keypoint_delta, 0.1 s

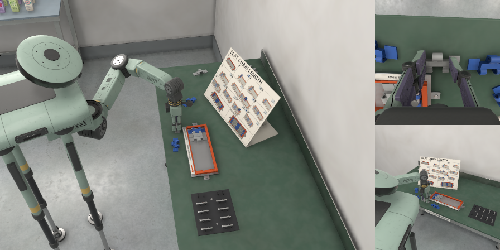R -67 1445 1364, 0 100 0, -18 0 98, 42. Base. Camera 2349, 0 73 68, 100 1 0

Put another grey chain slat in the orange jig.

R500482500499500507501500493 B500500500
